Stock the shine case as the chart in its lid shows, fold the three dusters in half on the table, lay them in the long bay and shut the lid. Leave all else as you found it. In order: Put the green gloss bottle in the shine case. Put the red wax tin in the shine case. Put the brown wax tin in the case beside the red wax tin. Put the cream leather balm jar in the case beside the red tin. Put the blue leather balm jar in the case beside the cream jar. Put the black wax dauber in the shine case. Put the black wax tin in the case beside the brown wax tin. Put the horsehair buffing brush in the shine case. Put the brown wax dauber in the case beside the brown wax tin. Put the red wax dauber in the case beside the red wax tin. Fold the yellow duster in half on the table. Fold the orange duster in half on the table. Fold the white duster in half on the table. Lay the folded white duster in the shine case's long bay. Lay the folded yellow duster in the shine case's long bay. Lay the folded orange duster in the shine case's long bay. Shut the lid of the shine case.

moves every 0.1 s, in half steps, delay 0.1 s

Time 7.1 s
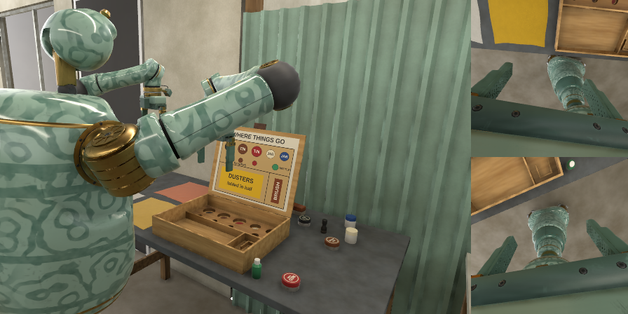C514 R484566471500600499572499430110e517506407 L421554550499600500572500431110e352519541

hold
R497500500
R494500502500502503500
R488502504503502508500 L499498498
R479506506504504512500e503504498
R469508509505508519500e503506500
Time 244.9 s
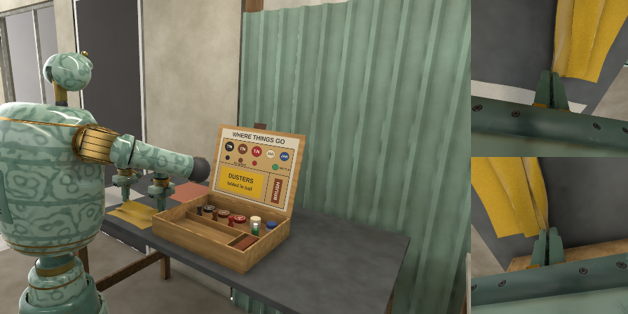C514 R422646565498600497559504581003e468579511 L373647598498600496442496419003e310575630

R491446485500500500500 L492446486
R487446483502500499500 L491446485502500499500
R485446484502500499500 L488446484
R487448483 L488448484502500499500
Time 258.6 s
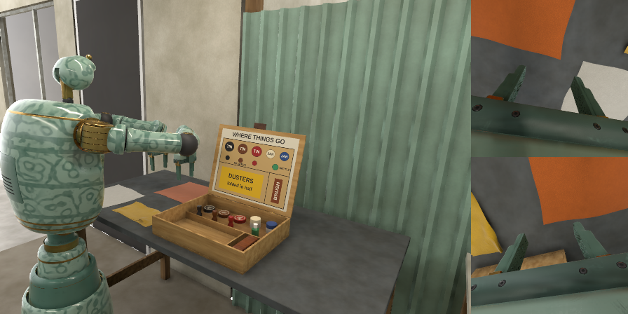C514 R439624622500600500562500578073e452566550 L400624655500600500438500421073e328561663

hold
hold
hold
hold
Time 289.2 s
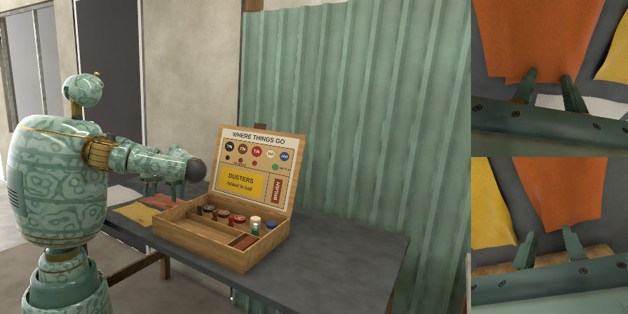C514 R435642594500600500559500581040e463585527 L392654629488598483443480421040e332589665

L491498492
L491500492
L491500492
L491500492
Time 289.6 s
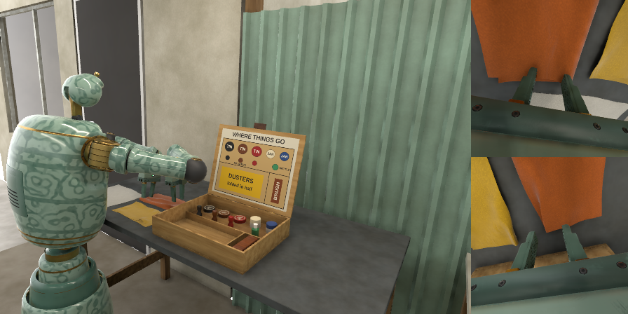C514 R435642594500600500559500581040e463585527 L390654627488598483443479421040e331589666

L491500492
L491500492
L491498492
hold
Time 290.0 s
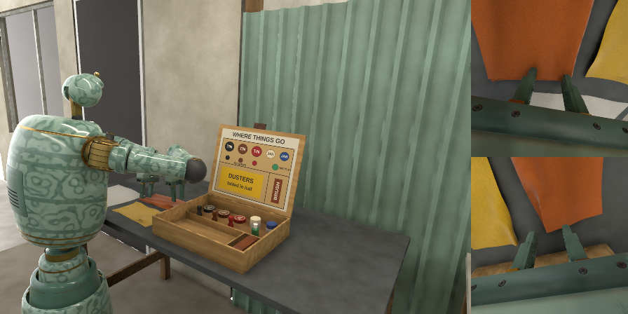C514 R435642594500600500559500581040e463585527 L388654625488598483443479421040e330589666

L498500497
L499500498
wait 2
R492498503 L497488500503500500500
R483496508 L496478501504500499500
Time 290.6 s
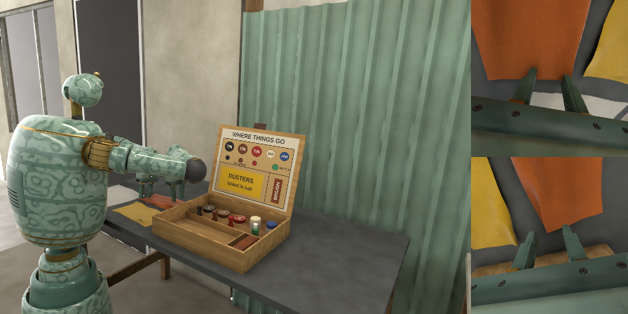C514 R435642594500600500559500581040e463585527 L388654625488598483443479421040e330589666

R471494512 L492468503503500498500
R462494517500500500508 L486464508505500496508
R455494520500502500500 L471466518506502495500
R449494522500502500508 L457472526506504495508
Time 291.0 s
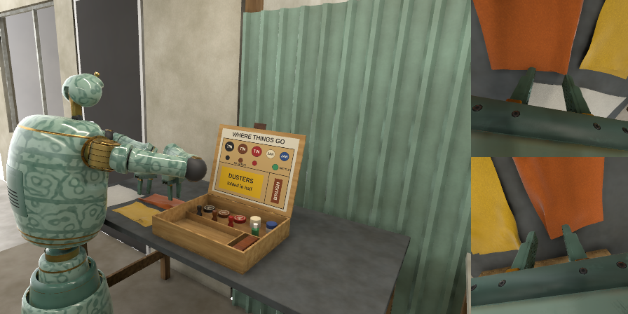C514 R428641597500600500559500580048e462585534 L385647626490599487442484420048e326583669

R440494526500504500500 L444474533508504494500
R436494529500504500506 L437476536508504494506
R435494530 L434480539508504494500
R435496530501504502504 L433486541508502497504
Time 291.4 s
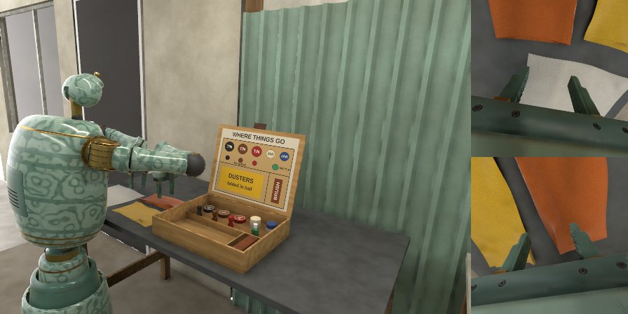C514 R418640602501600500561500579062e460584543 L375642633494600492440490421062e316579673

R436498529 L432492543506502498500
R438498530500502500503 L433498544506504498503
R439498529500502500500 L437500539505504496500
R445498527 L441500535503502498500
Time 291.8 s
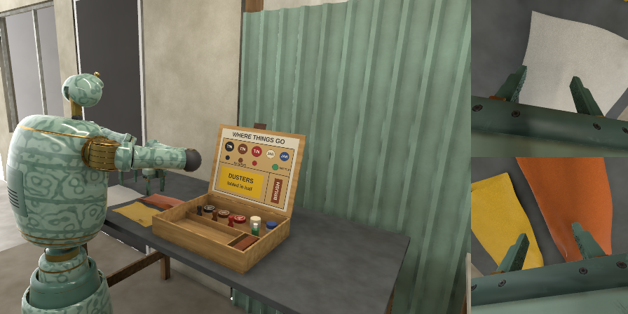C514 R404639608500600500563500578069e455582556 L361640642498600497438496422069e297578676

R454498523501502502500 L450498531503502500500
R462500519501502502503 L460500526503502500503
R470500513 L469500519503502498500
R477498510500502500500 L475500514
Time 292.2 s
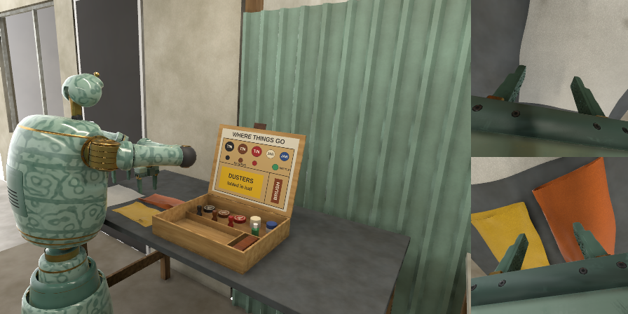C514 R394639613500600500564500577072e449582566 L350640649499600499436499423072e283578675

R486498505 L486498508
R496500501
hold
hold
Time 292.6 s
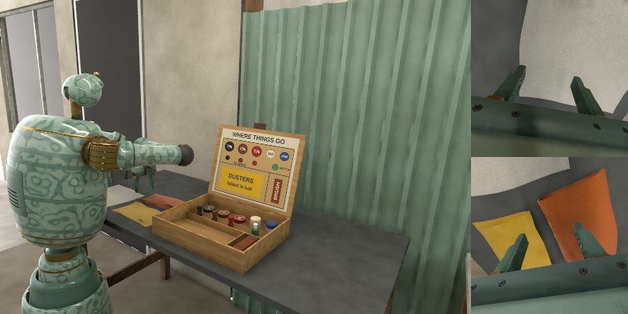C514 R391639615500600500565500576072e447581568 L347640651500600500436500423072e278578674

hold
hold
B498502500
B493508500
B486517500
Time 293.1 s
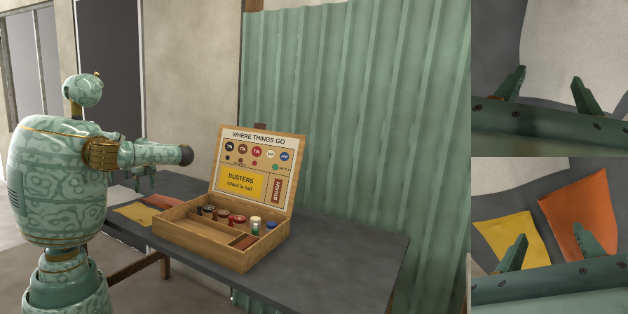C514 R390640615500600500565500576072e446581568 L347640651500600500436500423072e278578674

B479524500
B474529500
B472532500
B473531500
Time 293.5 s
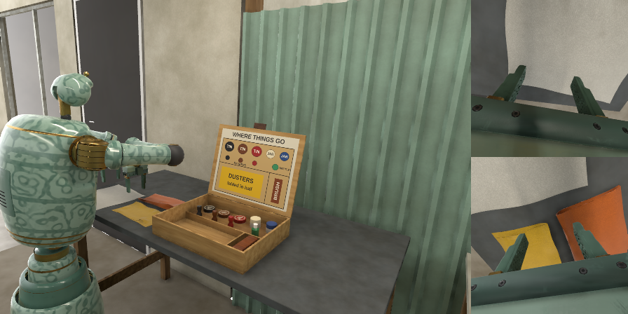C514 R378639615500600500565500576072e434581568 L334640651500600500436500423072e265578674

B476528500
B481522500
B487514500
hold
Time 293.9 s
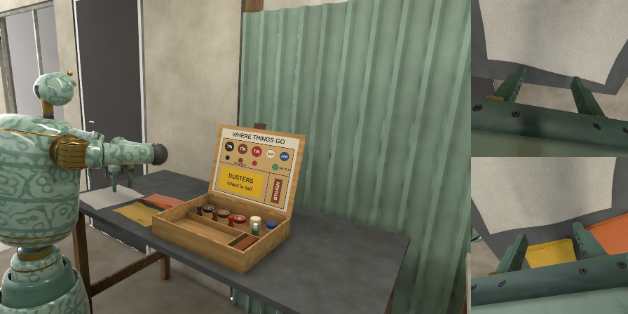C514 R361639615500600500565500576072e417581568 L317640651500600500436500423072e248578674

hold
hold
hold
hold
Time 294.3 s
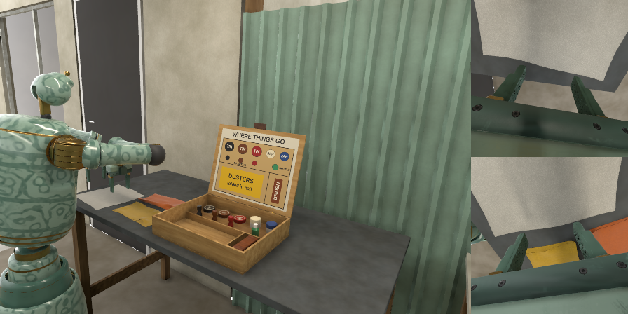C514 R361640615500600500565500576072e416581568 L317640651500600500436500423072e248578674

hold
hold
hold
hold
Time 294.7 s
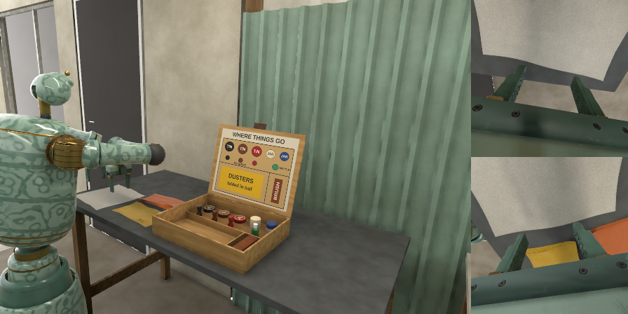C514 R360639615500600500565500576072e416581568 L317640651500600500436500423072e248578674

R500504497 L499504498
R500510497 L499510498
R500516497 L499516498
R502518496 L497518500
R502522493 L497522500
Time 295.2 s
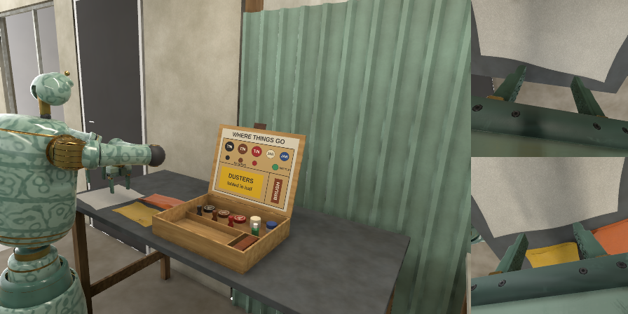C514 R360642614500600500565500576072e416583568 L316642651500600500436500423072e248579674

R502526493500500500497 L497526500500500500497
R499530493 L497530500
R501528494 L497528500
R502526493 L497524500
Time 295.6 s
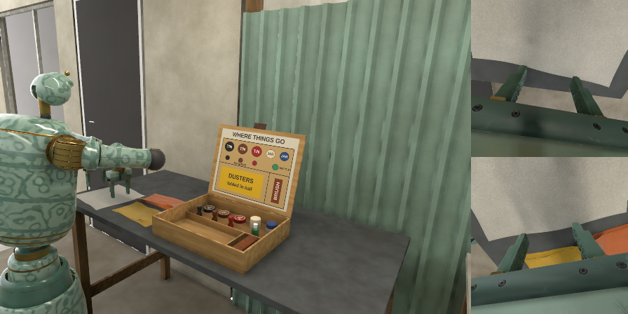C514 R361647613500600499565500576069e416587566 L316648651500600500436500423069e248582674

R504520495 L497520500
R502516496 L499516498
R500512497 L499512498
R499506498 L499506498
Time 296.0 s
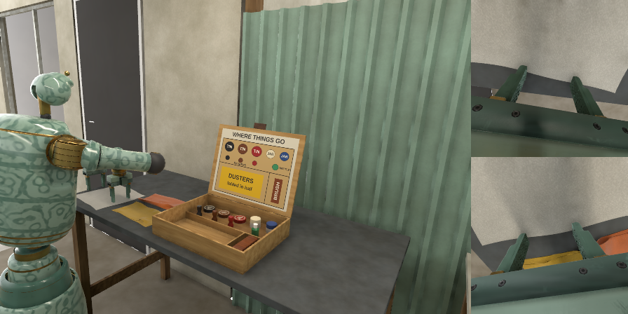C514 R361652612500600499565500576069e417590565 L315653651500600500436500423069e247584673

hold
hold
R499500498 L500500500
R500502500 L500502500
R500504500 L500504500
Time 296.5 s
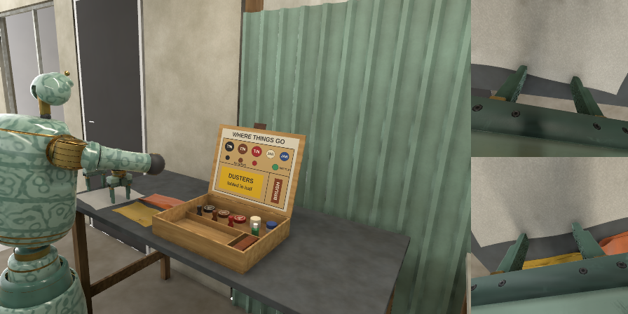C514 R361653612500600500565500576069e416591565 L315654651500600500436500423069e247585673

R499504498 L499504498
R500504497 L499504498
R500506497 L499506498
R500506500 L500506500
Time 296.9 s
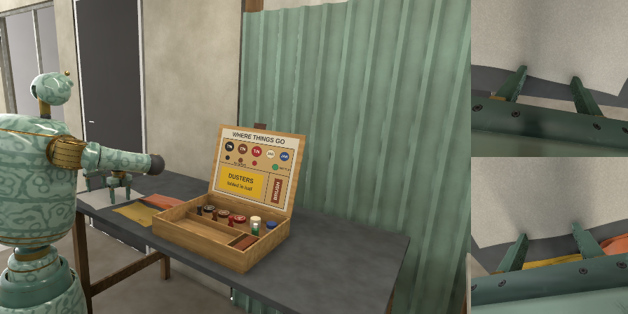C514 R361654612500600500565500576069e416592565 L315655651500600500436500423069e247586673

R500504500 L500504500
R500504500 L500504500
R500506500
R500506500500500500496 L500506500500500500496
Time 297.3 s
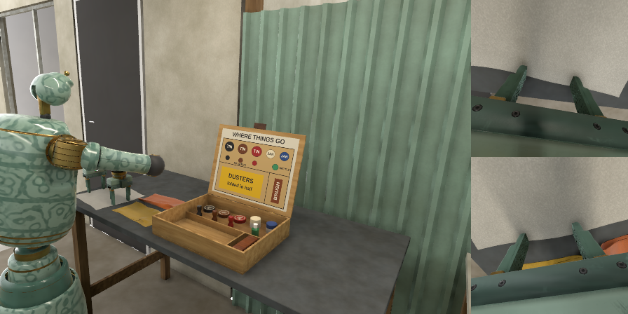C514 R361655612500600500565500576069e416593565 L315656651500600500436500423069e248586673

hold
R500504500500500500496 L500504500
hold
R500504500500500500495 L500504500502500499494
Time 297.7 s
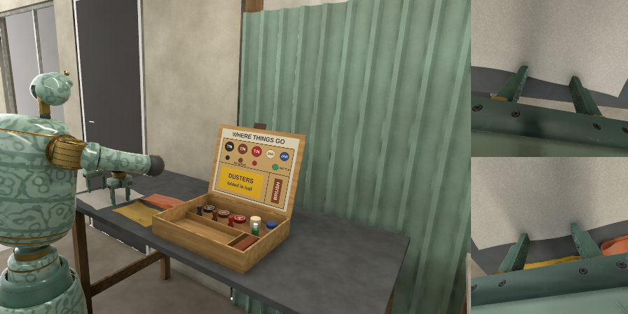C514 R361655612500600500565500576065e416593565 L315656651500600499436499423066e248586673

hold
hold
hold
R500504500500500500495 L501504502500500500496
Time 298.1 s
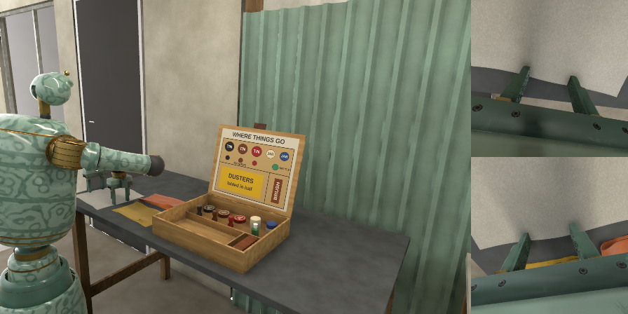C514 R361655612500600500565500576061e416593565 L315656651500600500436500423060e247586673

hold
hold
L500504500502498499497
R500504500500500500495 L500504500502498499495
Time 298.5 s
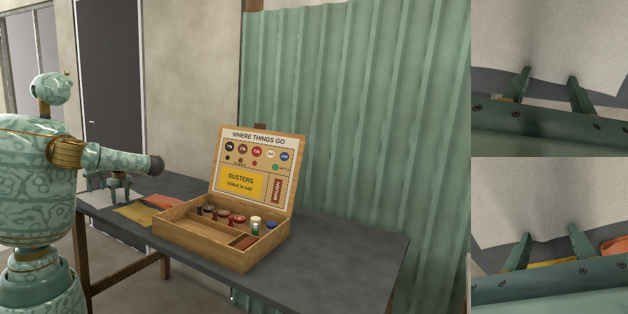C514 R361655612500600500565500576057e416593565 L315656651500600500436500423055e248586673

hold
hold
hold
R500504500500500500496 L501504502500500500496
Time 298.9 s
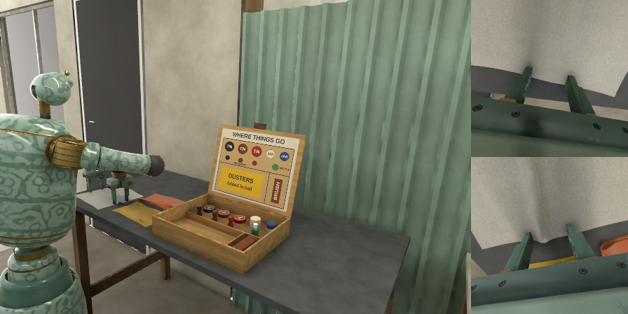C514 R361655612500600500565500576053e416593564 L315656651500600500436500423053e247586673

hold
R502504499500500500497 L501504502502500499497
hold
R500504500500500500497 L500504500500500500497
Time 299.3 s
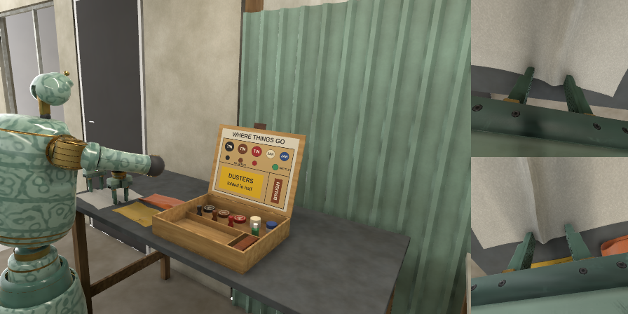C514 R361655612499600500565500576047e416593564 L315656651500600500436500423047e248586673

hold
hold
hold
R502506499499500498495 L501506502502500499495
hold
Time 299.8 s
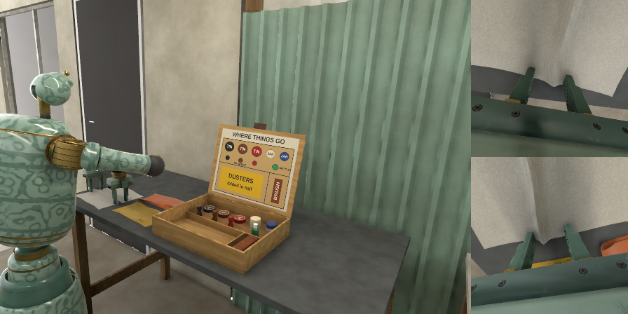C514 R361655612499600500565500576045e416593564 L315656651500600499436499423045e248586673

R502504499 L500504503
hold
R500504500500500500495 L500504500501500502495
hold
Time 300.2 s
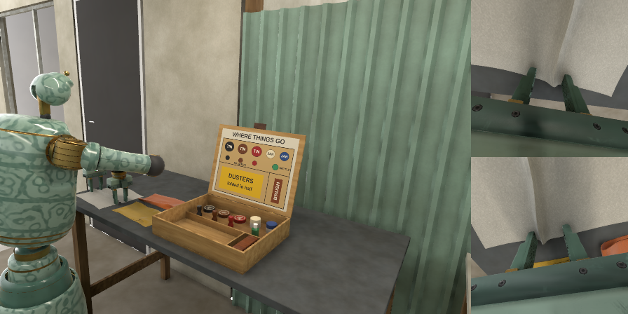C514 R361655612500600500565500576037e416593565 L315656651500600500436499423037e248586673

hold
hold
R502506499500500500495 L500504500502500499495
hold
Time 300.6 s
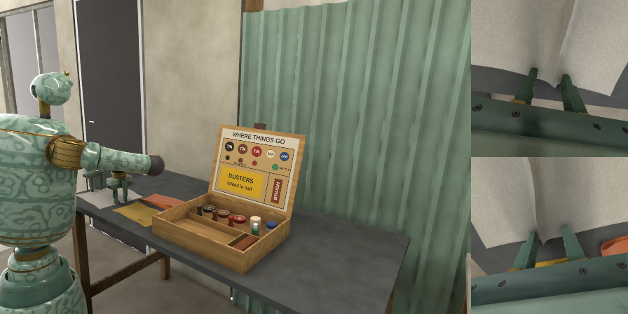C514 R361655612500600500565500576033e416593565 L315656651500600500436500423033e248586673

R500504500
L501506502
R502504499500500500495 L500506503500500500496
hold
L501504502
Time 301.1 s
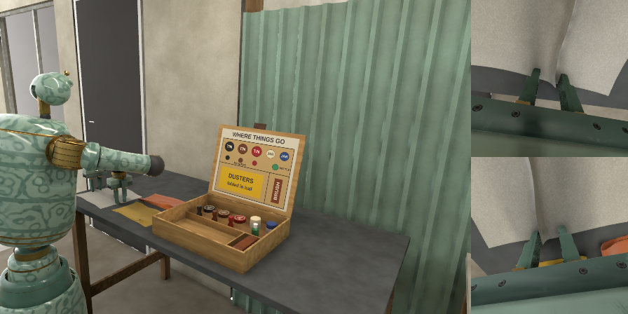C514 R361655612500600500565500576029e416593564 L315656650500600500436500423030e248586673

R500506500
R500506500499500498496 L498504501500500500495
R502504499
L498506501502500499497
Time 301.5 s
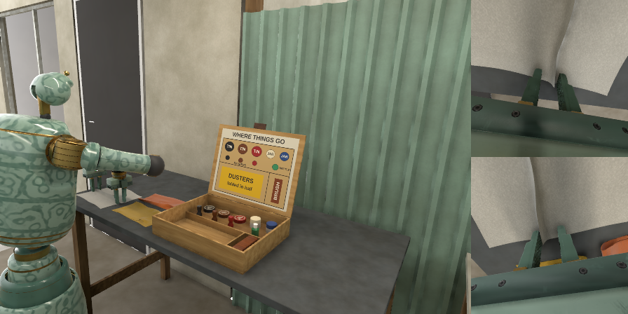C514 R361655612500600500565500576026e416593565 L315656651500600500436499423025e248586673

R502504499500500500497
hold
R500500500 L500500500500500500500
hold
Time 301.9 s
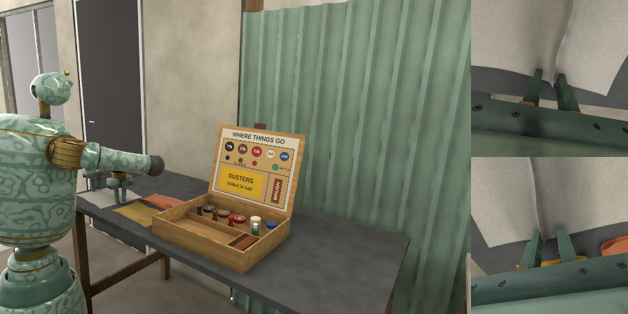C514 R361655612500600500565500576023e416593564 L315656650500600500436500423023e247586673

hold
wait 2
R500498500500500500490 L500498500500500500490
R500496500500500500490 L500496500500500500490
R500496500500500500491 L500496500500500500492
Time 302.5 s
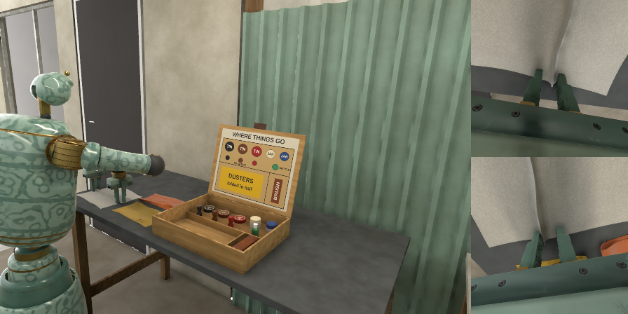C514 R361655612500600500565500576019e416592565 L315655651500600500436500423015e247586673

R500498500500500500487 L500498500500500500488
hold
hold
R499500498
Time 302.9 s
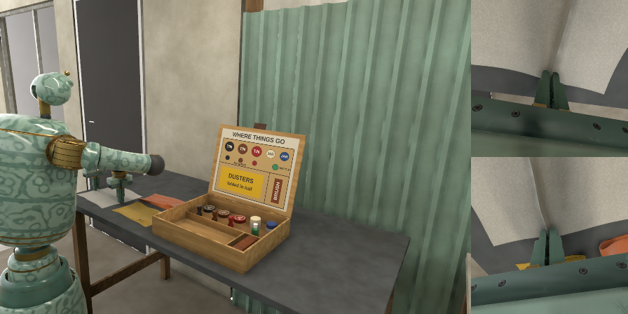C514 R361654612500600500565500576003e416592565 L315655651500600500436500423003e247586673

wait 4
R502500499
hold
hold
hold
R499492498 L499492498
R499484498 L498484497
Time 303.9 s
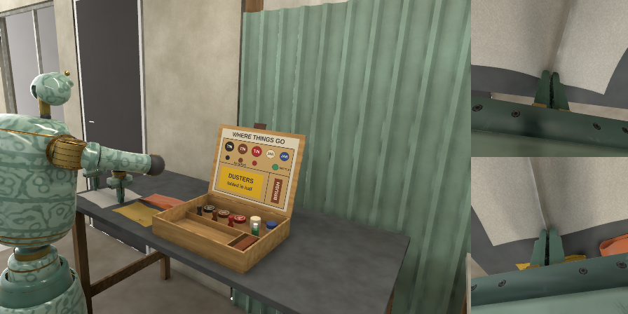C514 R362654612500600500565501576003e416592565 L315655651500600500436500423003e247585673

R499476498500498500500 L495476496
R498470501 L495472496500498500500
R498464501500498500500 L495464496
R497460500500498500500 L495458496501498502500
